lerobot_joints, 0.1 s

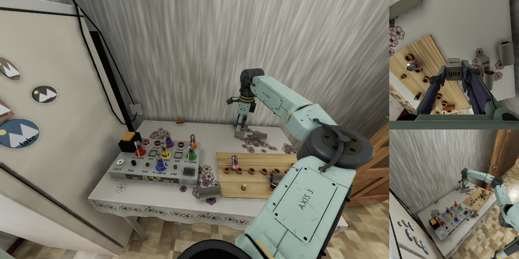R joints 37 107 -87 72 -75 98 -47, 830 -3 161, 1 -1 -100, 99 -14 1, 31. Torso joints 573. Base. Head 20 38. Camera 237 30 565, 74 27 -62, 34 -94 0
{"j1.pos": 37.4, "j2.pos": 107.2, "j3.pos": -87.4, "j4.pos": 71.6, "j5.pos": -74.9, "j6.pos": 97.7, "j7.pos": -46.7, "grip.pos": 26, "t1.pos": 572.5, "forward.pos": 0.0, "left.pos": 0.0, "turn_left.pos": 0.0, "pan.pos": 20.1, "tilt.pos": 38.0}

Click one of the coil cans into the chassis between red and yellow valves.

{"j1.pos": 36.5, "j2.pos": 108.5, "j3.pos": -85.0, "j4.pos": 75.6, "j5.pos": -73.0, "j6.pos": 99.4, "j7.pos": -50.4, "grip.pos": 18, "t1.pos": 572.5, "forward.pos": 0.0, "left.pos": 0.1, "turn_left.pos": 0.0, "pan.pos": 20.1, "tilt.pos": 38.0}
